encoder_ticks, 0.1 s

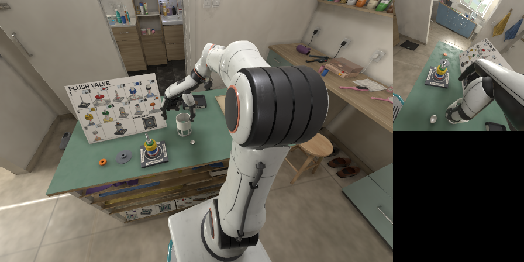R joints 17 5 105 14 91 -118, 517 19 174, -11 9 -99, 42 91 4, 69, tips 21 5 177, 21 128 178, 9 62 105, -14 57 94, -30 55 85. Torso joints 462. Camera 14 127 647, 62 -25 -75, -37 -93 0
2239,2100,3239,2210,3085,700,69,21,5,177,21,128,178,9,62,105,-14,57,94,-30,55,85,462

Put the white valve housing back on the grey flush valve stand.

2257,2176,3167,2199,3092,682,69,21,5,177,22,128,178,9,62,105,-14,57,94,-30,55,84,462
